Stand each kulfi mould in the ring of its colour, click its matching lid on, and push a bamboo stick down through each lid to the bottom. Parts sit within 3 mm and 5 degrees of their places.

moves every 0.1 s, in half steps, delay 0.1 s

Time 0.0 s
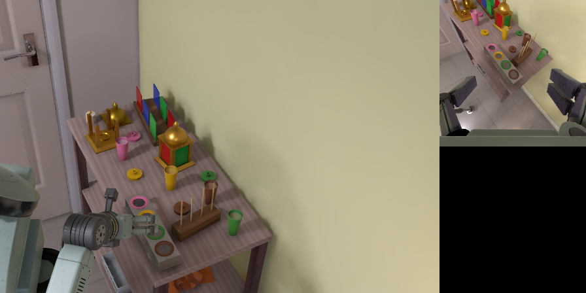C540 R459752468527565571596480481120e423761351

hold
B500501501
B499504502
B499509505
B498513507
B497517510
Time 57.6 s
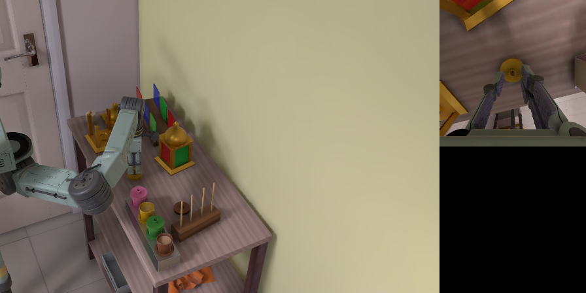C540 R445814585500600500518500402031e429759496

R500516500
hold
hold
R500500500500500500469
hold
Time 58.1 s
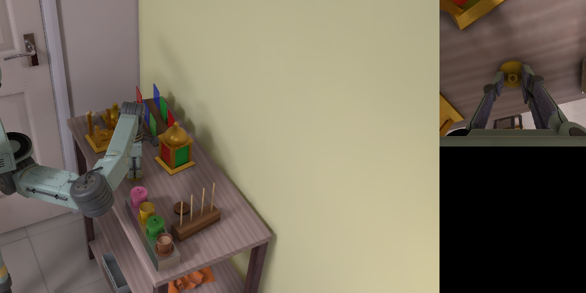C540 R445817585500600500518500402031e430759496

hold
hold
hold
hold
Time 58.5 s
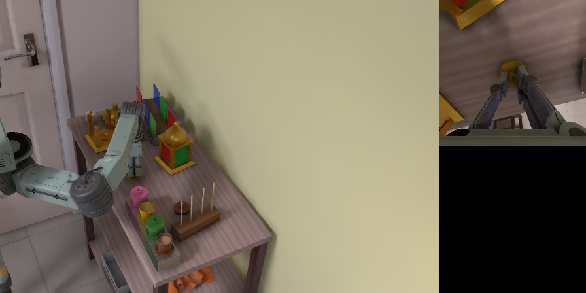C540 R445817585500600500518500402014e430759496

hold
R500494500
R500484500
R502462494500500498500
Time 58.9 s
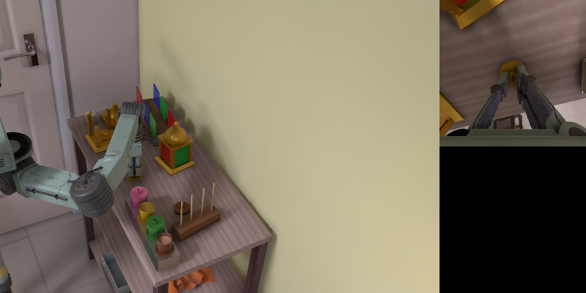C540 R445816585500600500518500402014e429759496

R505442484500500496500
R511426463503502490500
R516420443503504486500
R522426427501504486500
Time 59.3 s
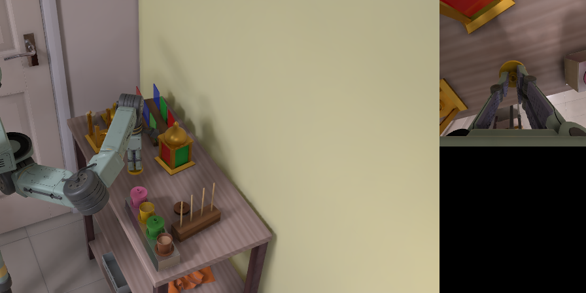C540 R447803579505600501517501401014e422753489

R526438418501504486500
R529444410501504488500e446510444
R527450406500504494500
R528458404498504502500
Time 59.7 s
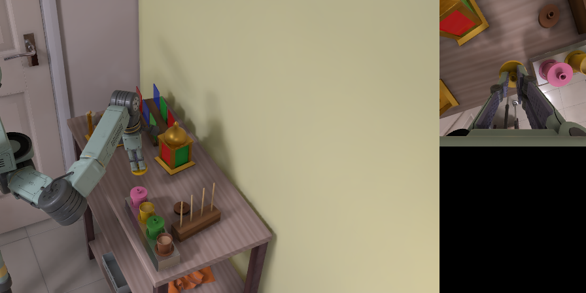C540 R453789561515599503514501401014e410755478

R528466402497504510500
R528474400497504514500e460494477
R528488402497504514500e457482483
R525514412497504514500e469500482
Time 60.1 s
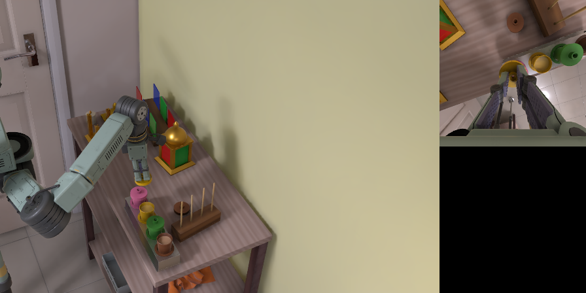C540 R459782539507600502511501401014e401754472

R520540427497502512500
R513548459497502508500
R505542484e490506493
R500522498e488494497
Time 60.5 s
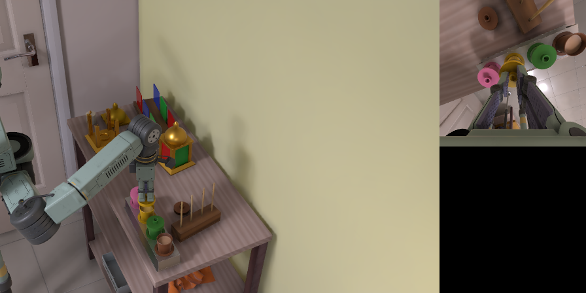C540 R462790526500600500509500400014e399758469

Re496496500
R500500500
hold
R500502502
R500508502
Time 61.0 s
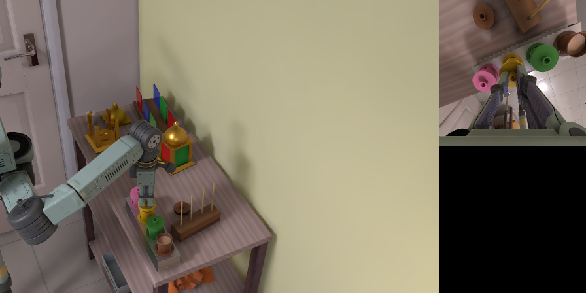C540 R462792526500600500509500400014e398757469

R502516500
R502520500
R500520500
R500520500
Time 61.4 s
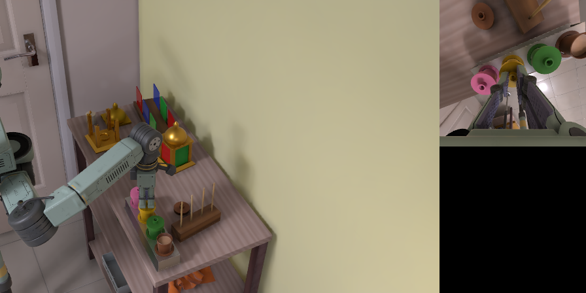C540 R462795526500600500509500400014e398759468

R500518500
R500522500
R500528500
R500530500
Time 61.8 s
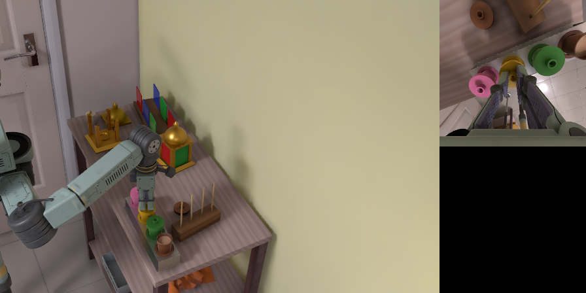C540 R462796526501600500509500400014e398760468

hold
hold
R500522500500498502517
R500514500
R500508500
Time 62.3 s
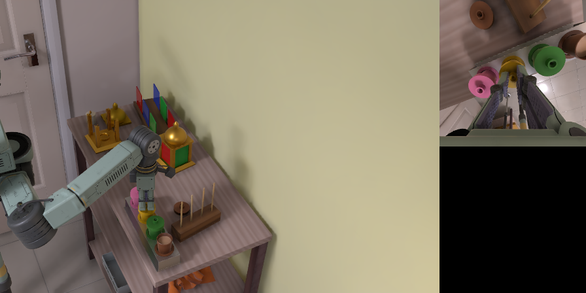C540 R462797526501600500509500400015e398760468

R500500498
R500488498
R504474502
R519460516500500498500
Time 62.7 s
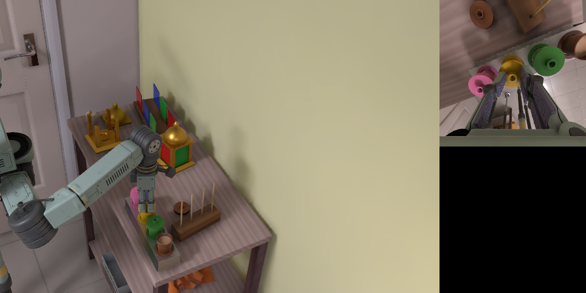C540 R462795526500600500510500400031e398758469

R540458531500498496500
R561486547500494494500
R574520558501492492500
R578544560500492496500
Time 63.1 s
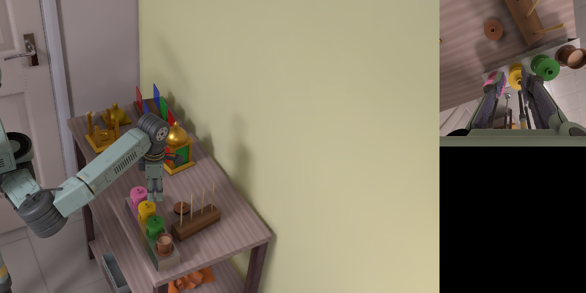C540 R472790534503600500512500401031e409756476

R574556558500492500500
R560568549500492504500
R545574536500492506500
R527564520
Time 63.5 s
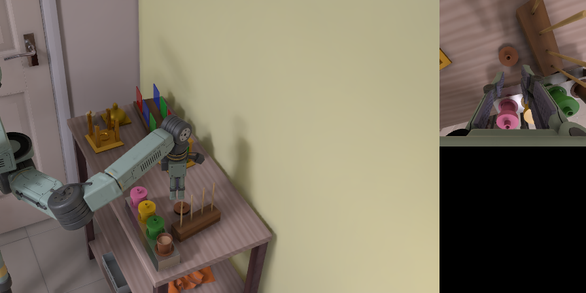C540 R486802545501600500518500402031e422761486

R511546509
R502524502
R500508500500500500500
hold
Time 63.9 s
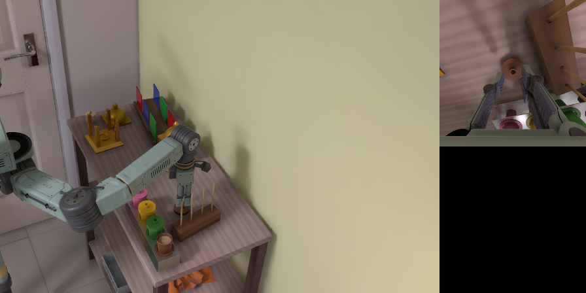C540 R489810547500600500520500402031e424764486

R500500500
R500502500
R498514498
R498528498
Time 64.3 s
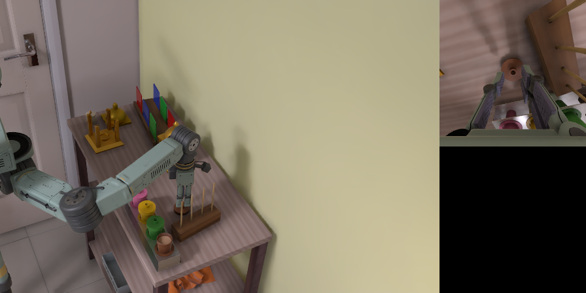C540 R489811547500600500520500402031e424765486

R500534498
R500530500
R500516500
R500504500
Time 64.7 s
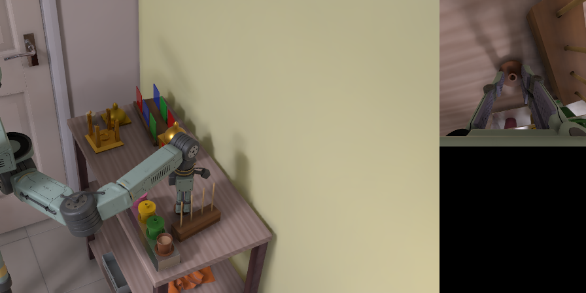C540 R489817547500600500520500402031e424767485

hold
hold
R500500502500500500469
hold
R500500500
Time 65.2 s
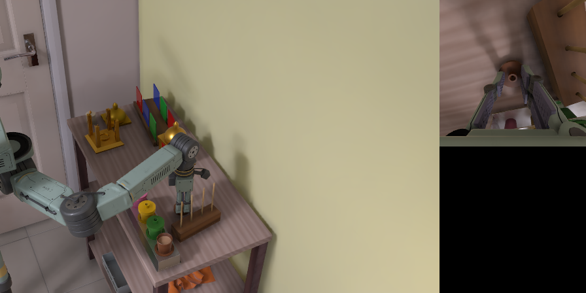C540 R489817547500600500520500402024e424767485

hold
hold
hold
R500496500
